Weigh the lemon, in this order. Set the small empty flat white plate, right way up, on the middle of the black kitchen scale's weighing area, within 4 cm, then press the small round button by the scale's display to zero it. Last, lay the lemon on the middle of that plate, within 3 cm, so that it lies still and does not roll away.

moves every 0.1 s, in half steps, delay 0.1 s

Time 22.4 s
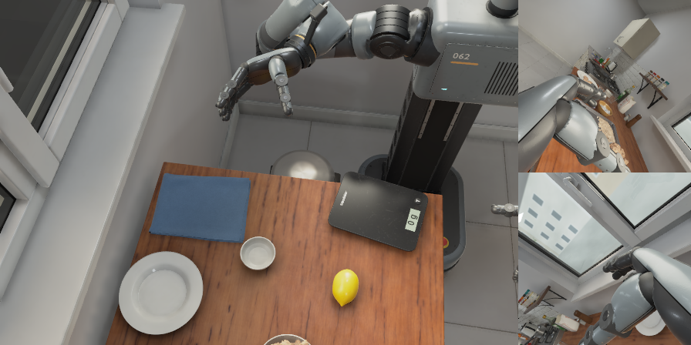C559 R494677386482512402402509519096t517487622i529606624m506607625r482607621e502736482 L604712336401513490490502599096t517513622i529394624m506393625r482393621e710762400

hold
R500496500 L500496500
R500484500e500484500 L500484500e500484500
R500470500e500470500 L500470500e501468502
R501456502e500458500 L501458502e500458500
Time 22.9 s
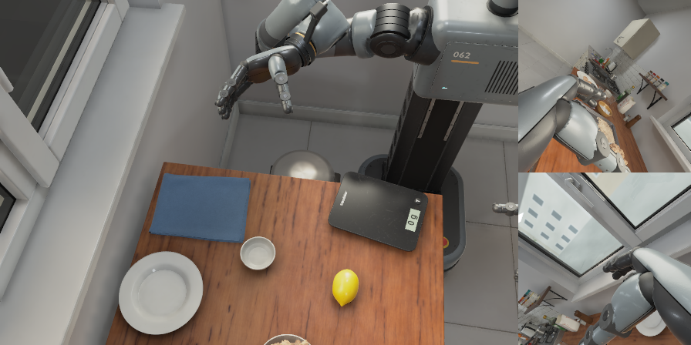C559 R493675386482512402402509519096t517487622i529606624m506607625r482607621e502735482 L604710336401513490490502599096t517513622i529394624m506393625r482393621e710761400

R501448502e497450497 L501450502e499456496
R500448500e497450497 L500448500e498454494
R500458500e500458500 L500456500e499456498
R500458500e500458500 L500458500e500458500
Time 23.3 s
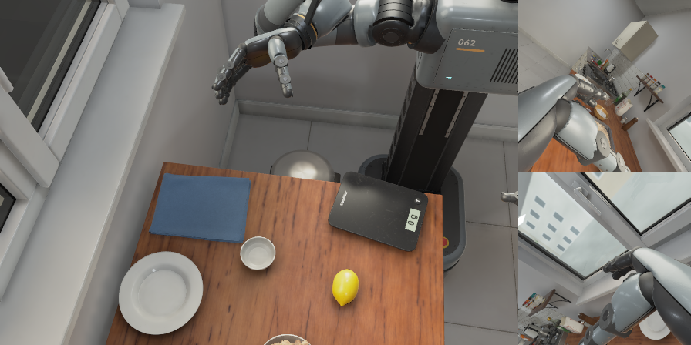C559 R494664386482512402402509519096t517487622i529606624m506607625r482607621e501724481 L604699336401513490490502599096t517513622i529394624m506393625r482393621e710751399

R500458500e500458500 L500458500e500458500
R501458502e500458500 L500458500e500458500
R501460502e501460502 L500460500e500460500
R500462500e500462500 L500460500e500460500
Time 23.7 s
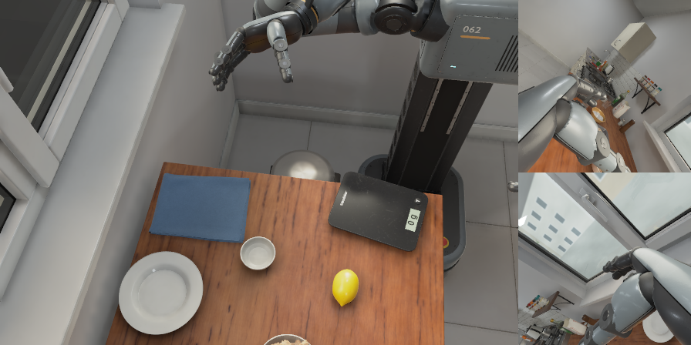C559 R494655386482512402402509519096t517487622i529606624m506607625r482607621e501715481 L604690336401513490490502599096t517513622i529394624m506393625r482393621e710742399

R500462500e500462500 L500460500e500460500
R500468500e503466503 L500468500e501464504
R500480500e504478505 L501480502e502474509
hold
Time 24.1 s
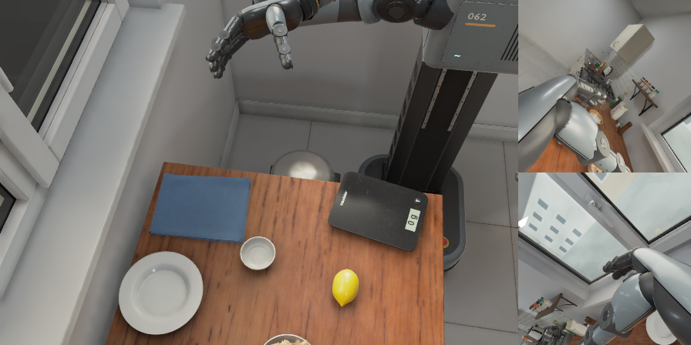C559 R494647386482512402402508519096t517487622i529606624m506607625r482607621e501707482 L604683336401513490490502599096t517513622i529394624m506393625r482393621e710734400

L500500500
hold
hold
hold
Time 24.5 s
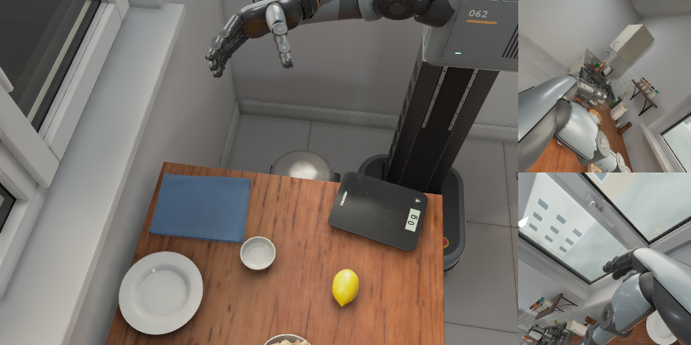C559 R494647386482512402402509519096t517487622i529606624m506607625r482607621e502706482 L604683336401513490490502599096t517513622i529394624m506393625r482393621e710732400

R488500502490502490500t500504501i500496501m500495500r500495500
R474504503480504478500t500510502i499490501m500489500r501490500
R460508504469506468500t500510501i499489501m500488500r501488500
R448512503460508460500t500512500i499488500m500488500r501489500
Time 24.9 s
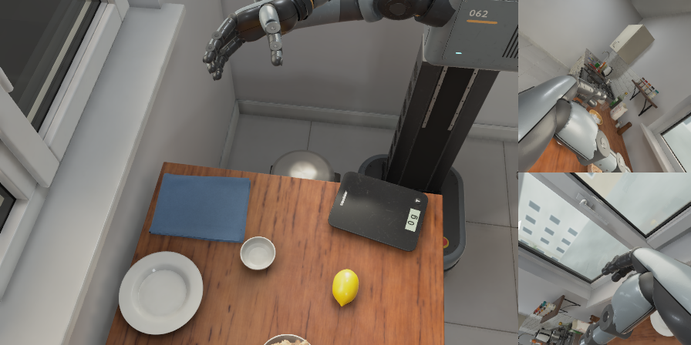C559 R490647387481503402404521519088t517494624i528598625m506599625r483599621e503709481 L604682336401513490490502599096t517513622i529394624m506393625r482393621e710732400

R443512502455508454500t500511500i499489500m500488500r501488500
R441512504453508451500t500512500i499489500m500488500r501488500
R441516504453510451500t500514500i499489500m500488500r501488500
R444522504454510452500t500512500i499489500m500488500r501488500
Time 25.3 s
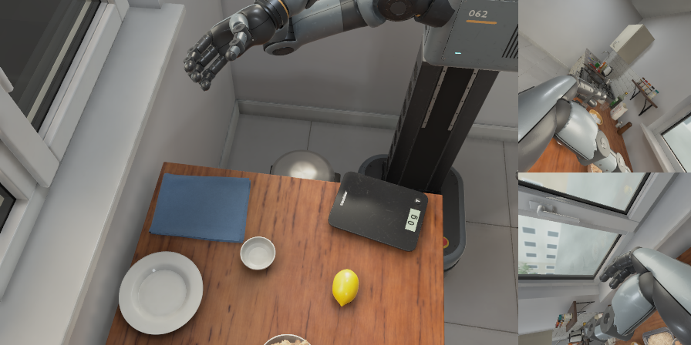C559 R477649388472478406419558510059t517508624i527584625m506584625r484584621e506719476 L604682336401513490490502599096t517513622i529394624m506393625r482393621e710732400

R444526504454510452500t500510500i499488500m500488500r501488500
R446530503453510451500t500509500i499488500m500488500r501488500e530544451
R446534503454512449500t500509500i499494500m500495500r500495500e533542448
R447540501454512449500t500501500m500499500r500496500e534536450
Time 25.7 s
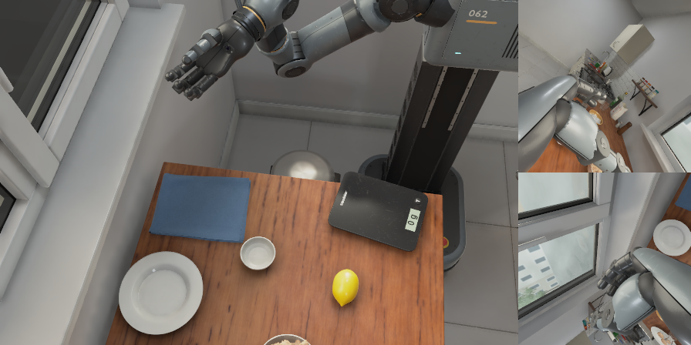C559 R464654389454461420446583490031t517522624i526569625m506569625r485569621e512729467 L604682336401513490490502599096t517513622i529394624m506393625r482393621e710732400

R448544503456512451500t500506499i500494499m500497499e535534451
R450548502456512451500t500501500i500498500m500497500
R452552500454514449500t500504499i500497499m500499499
R456556499454514449500t501511497i500495498m500497499
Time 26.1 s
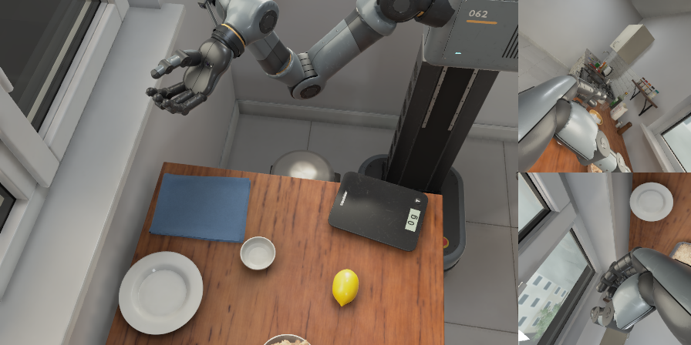C559 R452664390432458440477590463023t517526623i525565625m506566624r486567621e519736456 L604682336401513490490502599096t517513622i529394624m506393625r482393621e710732400

R461560496456514451500t500501500i500500499m500499500
R463562496457514450500t500504499i500498500m500498500
R467566493457514450500t500507499i500496500m500498500e546512445
R470570491457514450500t499497501i500503501m500501500e547508444
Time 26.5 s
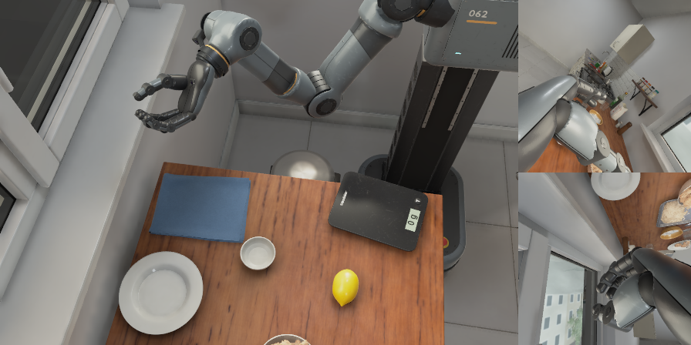C559 R442677390413471461504576435015t517532622i525562624m506564624r486566621e528741446 L604682336401513490490502599096t517513622i529394624m506393625r482393621e710732400

R474574490457516450500m500502501
R477574488457516450500
R483576485456516448500t500497501
R486578483457516450500
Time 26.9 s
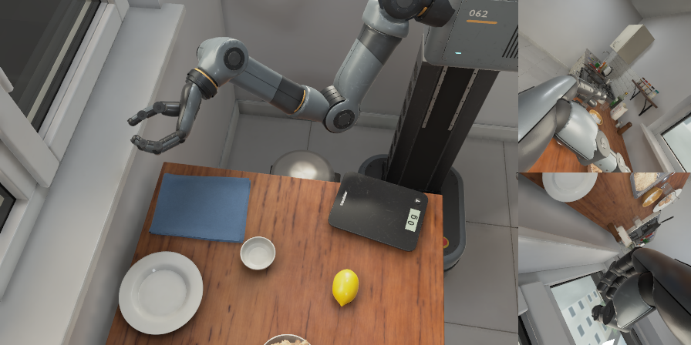C559 R436697388402500479520540411021t516528623i525566624m506566625r486566621e540742432 L604682336401513490490502599096t517513622i529394624m506393625r482393621e710732400

R491578482459516449500e527504483
R494580479459518449500e513512510
R498582478459518449500e507518525
R504582476459518449500e508518527
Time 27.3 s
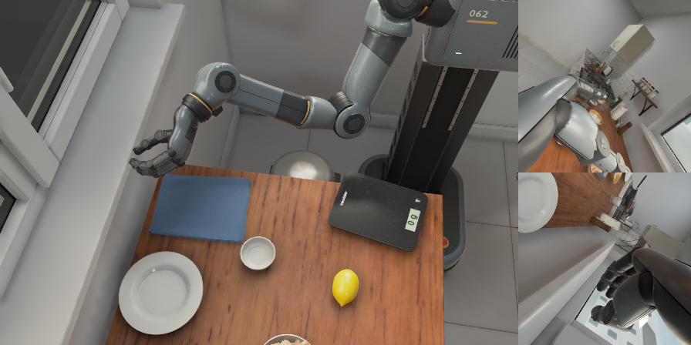C559 R434713384405528486517507402022t517528624i525566624m506566625r486566621e543743431 L604682336401513490490502599096t517513622i529394624m506393625r482393621e710732400

R508582475459518449500e510518528
R512580473459518449500e508516527
R516578469459518449500e510516525
R519580467459520449500e512514524
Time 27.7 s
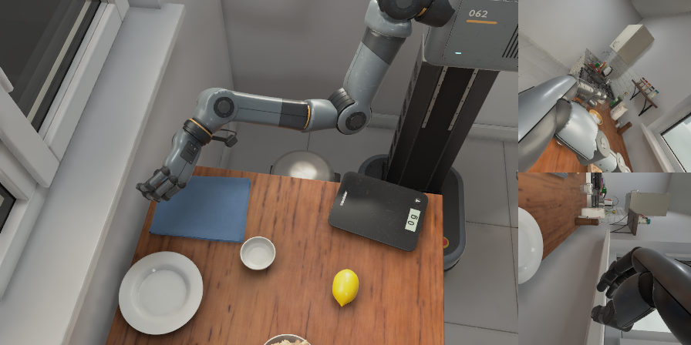C559 R436732378420558484499473404022t517528624i525566624m506566625r486566621e545747436 L604682336401513490490502599096t517513622i529394624m506393625r482393621e710732400

R524580466460520447500e513514523
R528578465460520447500e512512521
R530580463462520449500e512512521
R530584463463520450500e510510522
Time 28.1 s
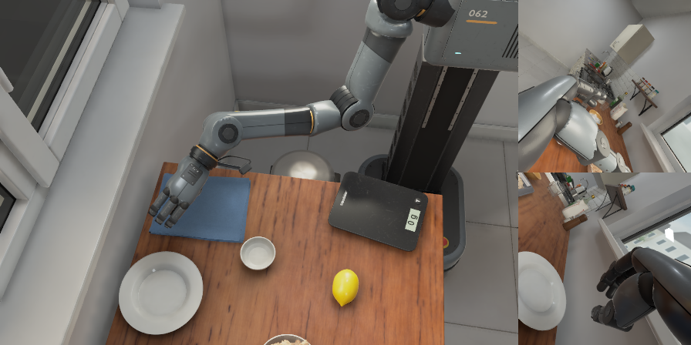C559 R442750370445579473470451418022t517528624i525566624m506566625r486566621e548749441 L604682336401513490490502599096t517513622i529394624m506393625r482393621e710732400

R524584466467516459500e500510528
R516582472475514469500e488506536
R504580479485508481500e476502537
R496576485494504492500e473498527
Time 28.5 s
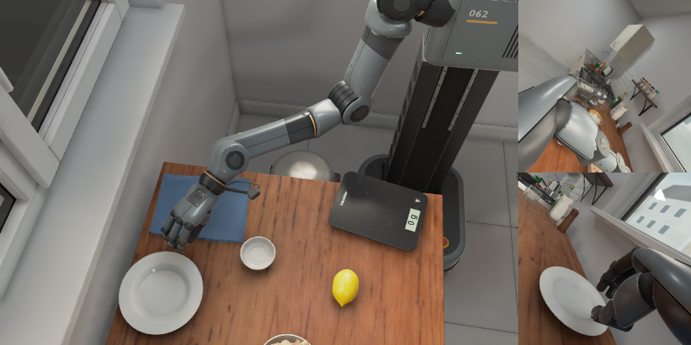C559 R448769362464585461447447434022t517528624i525566624m506566625r486566621e548751447 L604682336401513490490502599096t517513622i529394624m506393625r482393621e710732400

R494562492
R495544494
R497522497
R500506500500500500500
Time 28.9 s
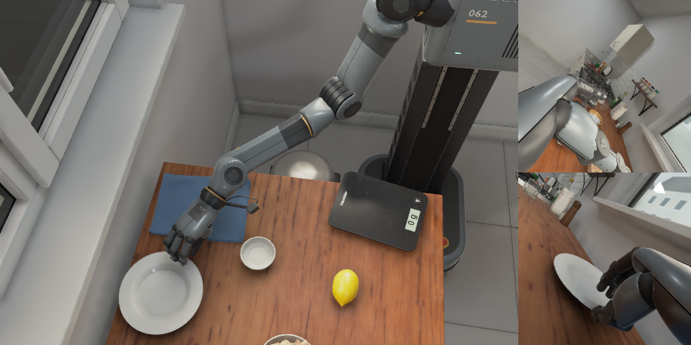C559 R446781360466585460445447435022t517528624i525566624m506566625r486566621e543751450 L604682336401513490490502599096t517513622i529394624m506393625r482393621e710732400

hold
hold
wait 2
R502498499
hold
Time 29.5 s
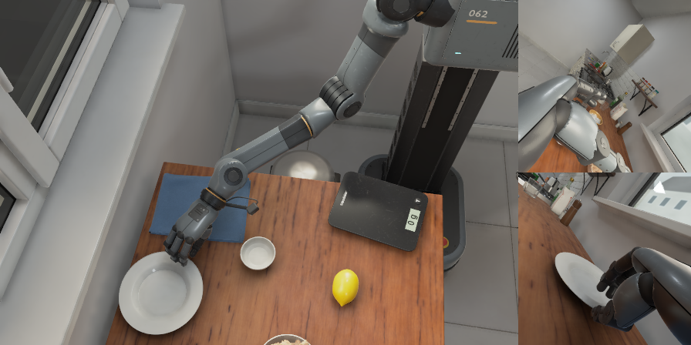C559 R446781360466585460445447435022t517528624i525566624m506566625r486566621e543750450 L604682336401513490490502599096t517513622i529394624m506393625r482393621e710732400

R502498499
hold
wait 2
R501516494
R498534488
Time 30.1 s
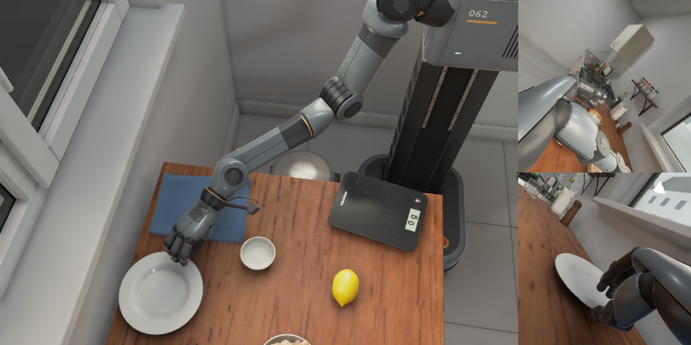C559 R446781360466585460445447435022t517528624i525566624m506566625r486566621e543751450 L604682336401513490490502599096t517513622i529394624m506393625r482393621e710732400

R496534485
R493526482
R491518482
R489516480t500495501
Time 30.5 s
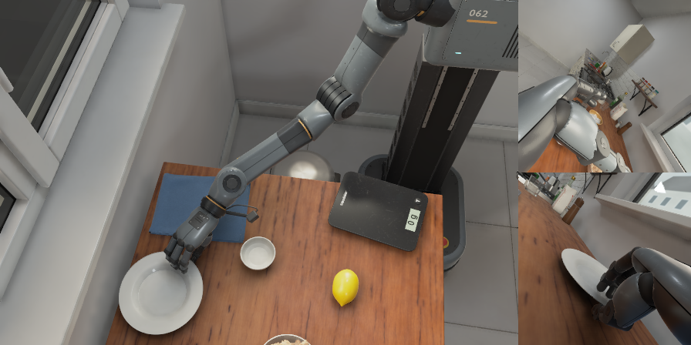C559 R445786357466585459445447436018t517531623i525566624m506566625r486566621e541749448 L604682336401513490490502599096t517513622i529394624m506393625r482393621e710732400

R489514486 L495502497
Rt500493501
Rt500491502
hold
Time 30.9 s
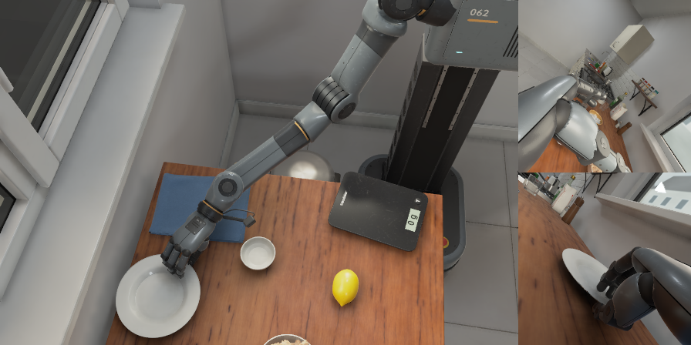C559 R444786355466585459445447436017t517532622i525566624m506566625r486566621e538747446 L605682336401512490490502599096t517513622i529394624m506393625r482393621e710732400

Rt499492502i500498500m500497500r500497500
Rt499494501i500496500m500495500r500494500
Rt499495501m500494500
R500514497i500496500m500494500r501494500
Ri500496500m500499499r501494500
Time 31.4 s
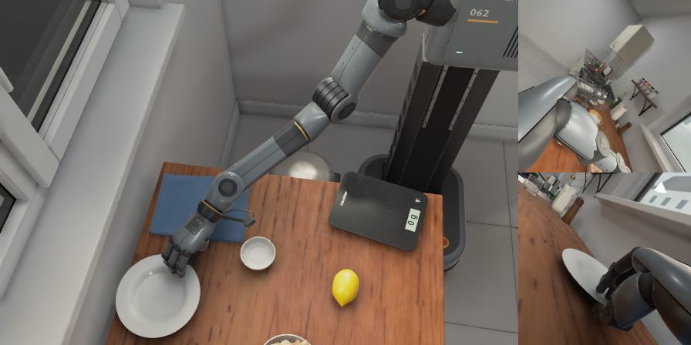C559 R444786355465585459445447436014t517532622i525562624m506562625r486560621e538747446 L605682336401512490490502599096t517513622i529394624m506393625r482393621e710732400

Ri500496500m500500499r501494500
Ri500495500r500499499
R502516499t500497501i500499500m500499500r500498499
Rt500503500i500497499m500498500r500497499
Rm500498499r500498499
Rt500504499m500497499
hold
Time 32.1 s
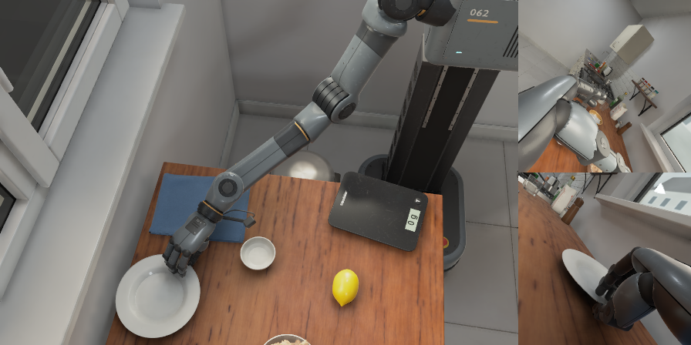C559 R444786354465584459445446436011t517532623i525559625m506561625r486558621e538747446 L605682336401512490490502599096t517513622i529394624m506393625r482393621e710732400

Ri500496498
R500514497t501505499i500495498
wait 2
R499512498t501507499m500496499r500499500
R499496498499500498500t501508498i500495498
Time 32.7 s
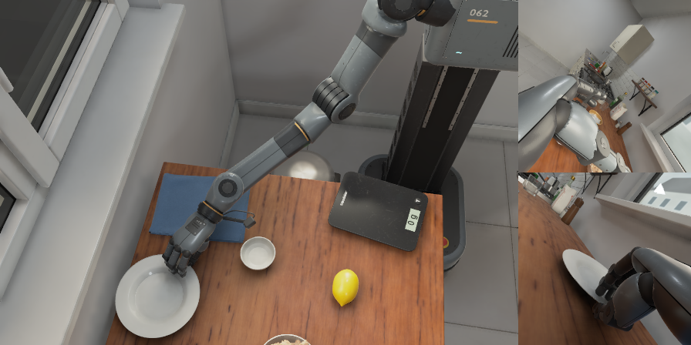C559 R444786354465584459446446436011t517532622i525558624m506561625r486558621e538747446 L604682336401512490490502599096t517513622i529394624m506393625r482393621e710732400

R497476497496500501500
R496454495494500505500t501510497i499493498m500495498r500498499
R497442497492500506500t501511497i499493498m500495498
R497438497491500508500t501510497
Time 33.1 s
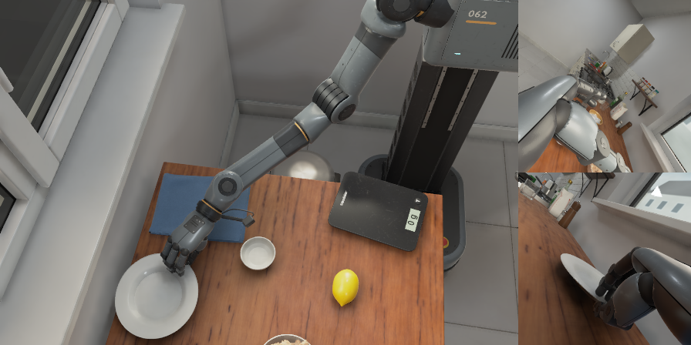C559 R443782353463583457447444437006t517535622i524556623m506558624r487557621e539748446 L604682336401513490490502599096t517513622i529394624m506393625r482393621e710732400

R493434495488500510500t500509497i499493498m500497499
R490428490483500514500t501510497i499493498m500497499
R488422489478500518500t501510496i499492497m500497499
R495414494480500516500t501512496i499492497m500496499
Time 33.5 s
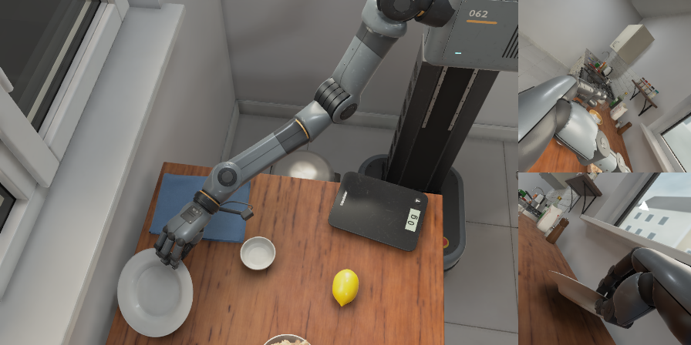C559 R441767352457575450451434443000t517539621i524553623m506555623r487556620e539748447 L604682336401513490490502599096t517513622i529394624m506393625r482393621e710732400

R501410502484500515500t501513496i499491497r500499500
R505410506486500514500t502513495
R506418508488500510500t502515494i499488495m500494498r500497499
R506436508491500508500t502516494i499486494
